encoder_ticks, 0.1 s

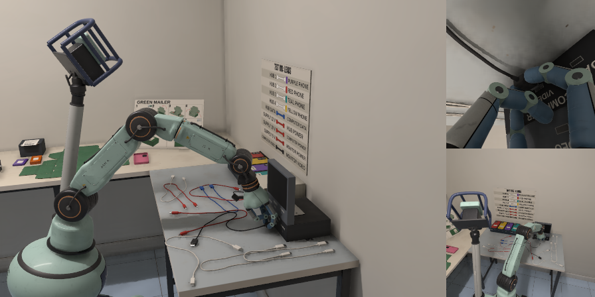R joints 18 25 80 7 42 -30, 613 -191 22, 32 -9 -94, 94 18 30, 25, tips 0 28 100, 13 6 136, -19 3 140. Torso joints 74. Base. Camera 171 -1407 710, 22 93 -30, 97 -24 -2
2255,2333,2963,2123,2530,1702,25,0,28,100,13,6,136,-19,3,140,74,0,0,2048

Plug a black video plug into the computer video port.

2255,2333,2963,2122,2529,1703,11,0,28,100,7,5,133,-14,3,138,74,0,0,2048
